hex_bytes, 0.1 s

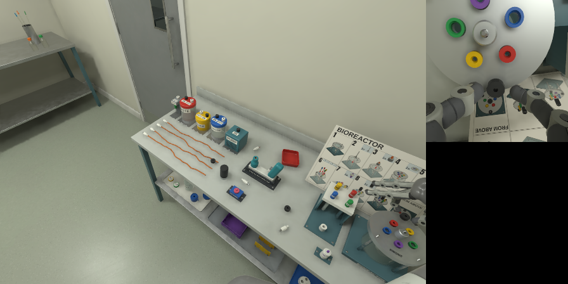R 679 696 332, 0 100 0, -63 0 78, 35, tips 0 -30 176, 30 125 157, 0 28 178, -30 125 157. Base. Camera 878, 0 72 70, 100 0 0

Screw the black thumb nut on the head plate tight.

8047FF7FE8037FD56BC53800800800800800800800800800800800800800800800
